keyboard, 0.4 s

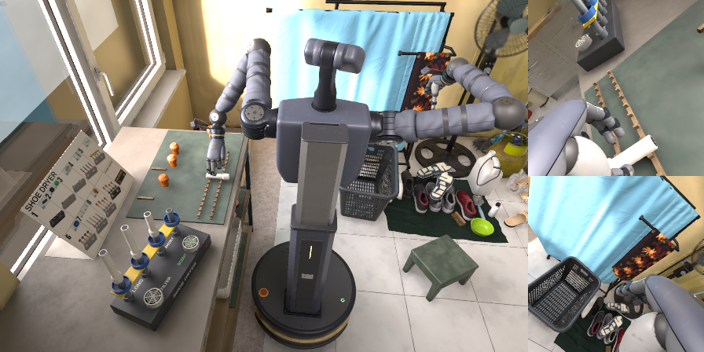R 680 813 1285, 0 100 0, 11 0 99, 96, tips 15 -12 123, 21 106 124, 4 106 125, -13 107 122, -28 104 102. L -229 1044 1123, 0 100 0, 11 1 99, 34, tips 15 -22 124, 24 -71 126, 6 -71 125, -10 -40 66, -21 -39 60. Base. Camera 1113, -1 70 72, 100 1 0

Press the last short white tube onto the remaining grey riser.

L> f2 w1
